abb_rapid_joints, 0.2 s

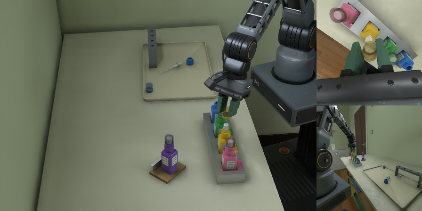R joints -34 20 96 -1 47 3, 486 290 178, 24 16 -96, 53 -85 -1, 25. Torso joints 408. Base. Camera 1086 1373 1082, -27 -76 -58, -93 36 -3
MoveAbsJ [-34.3,20.3,95.7,-0.6,47.2,2.9], vmax, fine, tool0;
g_MoveTo 24.8;
Set_torso [408.0];
Set_base [0.0,0.0,0.0];

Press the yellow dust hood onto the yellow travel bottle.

MoveAbsJ [-34.8,21.9,94.9,0.0,46.1,2.0], vmax, fine, tool0;
g_MoveTo 0.0;
